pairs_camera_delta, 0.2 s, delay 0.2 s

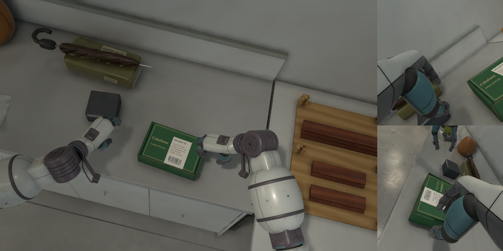R 81 111 1252, -9 43 90, -88 -46 13, 41, tips 22 26 153, 30 87 155, 6 88 154. L -266 23 1234, 14 1 99, -45 89 5, 30, tips 21 -23 153, 22 -93 155, 9 -54 93. Base. Camera 1342, 9 -42 -90

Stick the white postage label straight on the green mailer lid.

R: position x=-54 y=-35 z=+23 rotation rx=+0.2 ry=+0.7 rz=+0.8 grip=-12 thumb thumb_x=+0 thumb_y=+6 thumb_z=+0 index index_x=+0 index_y=-8 index_z=+0 middle middle_x=+0 middle_y=-6 middle_z=+0 | L: position x=+0 y=+1 z=+0 rotation rx=+0.0 ry=+0.1 rz=+0.0 grip=+1 thumb thumb_x=+0 thumb_y=+0 thumb_z=+0 index index_x=+0 index_y=+0 index_z=+0 middle middle_x=+0 middle_y=+0 middle_z=+1 | base forward=+0 left=+0 turn_left=+0.0
